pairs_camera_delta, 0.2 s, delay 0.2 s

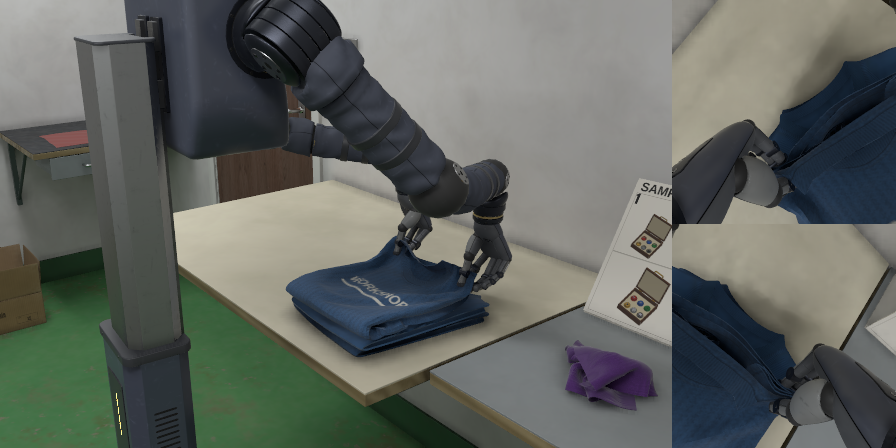R 265 118 1507, -47 88 -4, 66 38 65, 2, tips 16 33 126, 24 49 125, 3 51 127, -13 47 121, -27 49 109. L 149 63 1675, -47 88 -4, -71 -41 -57, 3, tips 16 -34 124, 19 -52 126, 4 -51 125, -13 -47 122, -28 -49 109. Base. Camera 1489, -2 -95 -32

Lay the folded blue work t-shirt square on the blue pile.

R: position x=+5 y=+3 z=+5 rotation rx=-0.9 ry=-0.4 rz=+1.4 grip=-2 thumb thumb_x=+2 thumb_y=+31 thumb_z=-12 index index_x=-5 index_y=-13 index_z=-6 middle middle_x=+1 middle_y=-9 middle_z=-5 ring ring_x=+0 ring_y=+0 ring_z=+0 little little_x=+0 little_y=+0 little_z=+0 | L: position x=+4 y=+3 z=+4 rotation rx=-1.1 ry=-0.5 rz=+1.5 grip=-3 thumb thumb_x=+2 thumb_y=-23 thumb_z=-9 index index_x=+1 index_y=+14 index_z=-6 middle middle_x=+1 middle_y=+7 middle_z=-3 ring ring_x=+0 ring_y=+0 ring_z=+0 little little_x=+0 little_y=+0 little_z=+0 | base forward=+0 left=+0 turn_left=+0.0
